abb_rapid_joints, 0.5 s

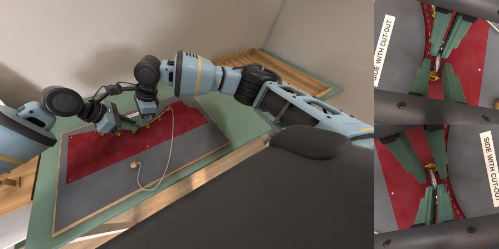R joints 109 23 -77 88 87 -78 -26, 555 -16 59, 0 37 -93, 100 -2 -1, 5. L joints 107 28 -76 90 93 -67 -33, 556 18 60, 0 -55 -84, -100 0 0, 19. Torso joints 316. Base. Camera 208 -34 447, 53 -28 -80, -46 -89 0
T_ROB_R: MoveAbsJ [109.2,22.5,-76.6,87.6,87.0,-77.8,-26.4], vmax, fine, tool0;
T_ROB_R: g_MoveTo 5.3;
T_ROB_L: MoveAbsJ [107.0,27.9,-76.4,90.2,93.2,-67.3,-32.7], vmax, fine, tool0;
T_ROB_L: g_MoveTo 19.2;
Set_torso [316.0];
Set_base [0.0,0.0,0.0];

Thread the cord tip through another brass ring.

T_ROB_R: MoveAbsJ [112.3,17.7,-80.6,84.5,84.1,-84.0,-21.8], vmax, fine, tool0;
T_ROB_R: g_MoveTo 0.3;
T_ROB_L: MoveAbsJ [105.9,28.9,-75.6,88.1,95.8,-69.2,-40.6], vmax, fine, tool0;
T_ROB_L: g_MoveTo 32.3;
Set_base [0.0,0.1,0.0];
